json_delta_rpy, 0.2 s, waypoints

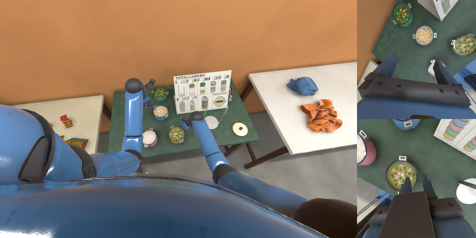R 516 61 113, 19 32 -93, 85 -52 0, 32. L 547 301 293, 35 7 -93, -64 -72 -29, 94. Base. Camera 95 13 965, 48 10 -87, 20 -98 0

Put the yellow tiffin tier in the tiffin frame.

{"right": {"position": {"x": -0.2, "y": 2.0, "z": -8.3}, "rotation": {"roll": 0.0, "pitch": -0.1, "yaw": 0.0}}, "left": {"position": {"x": -0.1, "y": -0.1, "z": 0.0}}}
